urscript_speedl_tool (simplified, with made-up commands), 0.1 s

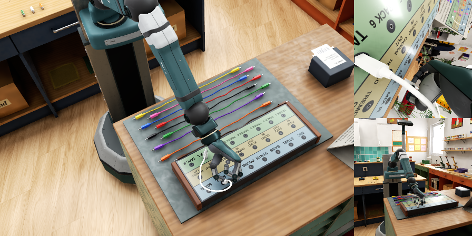R 70 1056 496, -16 56 -81, 99 14 -9, 0, tips 17 37 106, 19 59 108, 6 45 63. Base. Camera 1147, -6 81 58, 100 7 0

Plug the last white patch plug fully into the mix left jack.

speedl(in_tool([0.015, -0.011, -0.009, 0.00, 0.24, 0.34]), a=5)
rq_move(255)
set_thumb([0.000, 0.000, 0.000])
set_index([0.000, 0.000, 0.000])
set_middle([0.000, 0.000, 0.000])
set_base([0.000, 0.000, 0.00])
